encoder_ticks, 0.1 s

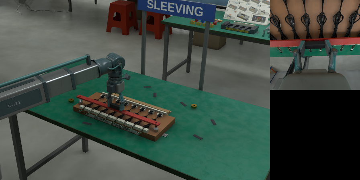R joints -12 95 101 102 0 -95 -21, 696 137 90, 0 0 -100, 54 -84 0, 60. Torso joints 546. Base. Camera 186 -1218 903, 37 81 -45, 91 -41 1
1912,3133,101,102,2049,962,1809,60,546,0,0,2048

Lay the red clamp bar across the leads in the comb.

1913,3134,101,101,2049,963,1808,45,546,0,0,2048
